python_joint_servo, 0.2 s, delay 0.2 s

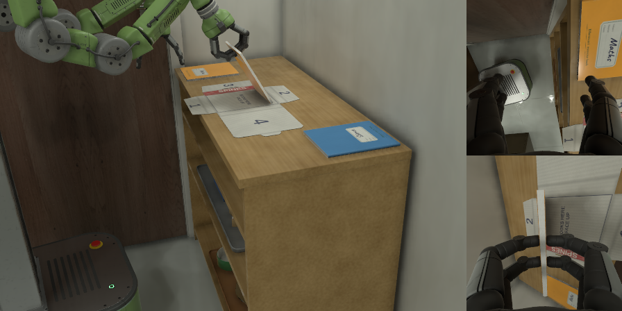R joints -14 3 51 71 128 119 -21, 631 -108 143, 49 -8 -87, -86 14 -50, 4, tips 18 -10 127, 18 9 126, -18 10 126, -18 -10 127. L joints 0 -21 78 57 118 150 -80, 478 198 75, 1 0 -100, 95 -31 1, 126, tips 18 74 147, 18 -74 147, -18 -74 147, -18 74 147. Torso joints 649. Base. Camera 10 -1480 545, 35 83 -44, 91 -42 -5
right.servo_j([-0.250, 0.058, 0.886, 1.232, 2.237, 2.077, -0.367])
right.gripper.move(0.004)
right.move_thumb(0.018, -0.010, 0.127)
right.move_index(0.018, 0.009, 0.126)
right.move_middle(-0.018, 0.010, 0.126)
right.move_ring(-0.018, -0.010, 0.127)
left.servo_j([0.002, -0.364, 1.357, 0.998, 2.063, 2.621, -1.397])
left.gripper.move(0.126)
left.move_thumb(0.018, 0.074, 0.147)
left.move_index(0.018, -0.074, 0.147)
left.move_middle(-0.018, -0.074, 0.147)
left.move_ring(-0.018, 0.074, 0.147)
torso.move(0.649)
base.move(0.000, 0.000, 0.000)

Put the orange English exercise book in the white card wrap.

right.servo_j([-0.254, 0.045, 0.890, 1.242, 2.233, 2.081, -0.367])
right.gripper.move(0.006)
right.move_thumb(0.018, -0.011, 0.127)
right.move_index(0.018, 0.010, 0.126)
right.move_middle(-0.018, 0.011, 0.126)
right.move_ring(-0.018, -0.011, 0.127)
left.move_ring(-0.018, 0.073, 0.147)
